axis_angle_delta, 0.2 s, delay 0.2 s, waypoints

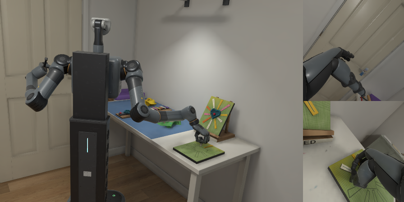R 2 -689 21, 0 0 -100, -47 -89 0, 0, tips 18 37 108, 24 51 109, 6 44 75, -13 40 67. L 365 422 381, 91 -40 -12, -41 -90 -11, 96, tips 17 13 122, 29 -106 123, 6 -107 125, -18 -107 121. Camera -1472 -352 683, 96 0 -27, 3 -100 8

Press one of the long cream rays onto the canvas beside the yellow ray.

right position: 0.3 0.2 -1.3; rotation: -0.04 -0.02 1.00 0.9; gripper: 0.1; thumb: 0.0 0.4 -0.2; index: 0.0 -0.3 -0.2; middle: 0.0 0.0 -0.1; ring: 0.0 0.0 -0.1
left position: 0.1 -0.1 0.0; rotation: 0.03 0.02 -1.00 0.1
